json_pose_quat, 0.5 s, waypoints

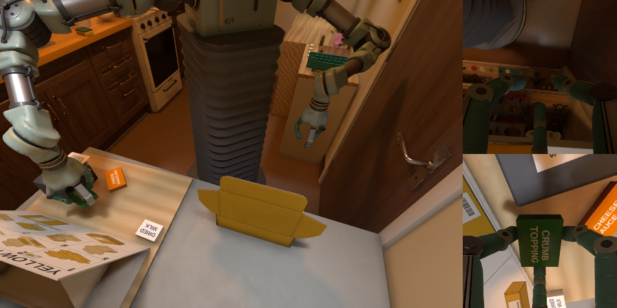R 302 -619 78, 0 0 -100, -3 100 0, 57, tips 0 -37 146, 32 18 146, -31 18 146. L 381 168 83, 0 0 -100, 14 99 0, 41, tips 0 29 146, 24 -14 147, -25 -15 147. Base. Camera 819 -387 649, -62 32 -72, 43 90 3
{"right": {"position": [0.302, -0.619, 0.078], "rotation": [0.000, 0.014, -1.000, -0.001], "gripper": 0.057, "thumb": [0.000, -0.037, 0.146], "index": [0.032, 0.018, 0.146], "middle": [-0.031, 0.018, 0.146]}, "left": {"position": [0.381, 0.168, 0.083], "rotation": [0.001, 0.072, 0.997, 0.001], "gripper": 0.041, "thumb": [0.000, 0.029, 0.146], "index": [0.024, -0.014, 0.147], "middle": [-0.025, -0.015, 0.147]}, "base": [0.000, 0.000, 0.000]}

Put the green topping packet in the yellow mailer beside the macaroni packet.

{"right": {"position": [0.316, -0.551, 0.126], "rotation": [0.000, -0.198, -0.980, -0.001], "gripper": 0.042, "thumb": [0.000, -0.029, 0.145], "index": [0.022, 0.012, 0.143], "middle": [-0.022, 0.013, 0.144]}, "left": {"rotation": [0.001, 0.072, 0.997, 0.000], "gripper": 0.042, "index": [0.025, -0.014, 0.147], "middle": [-0.026, -0.015, 0.147]}}
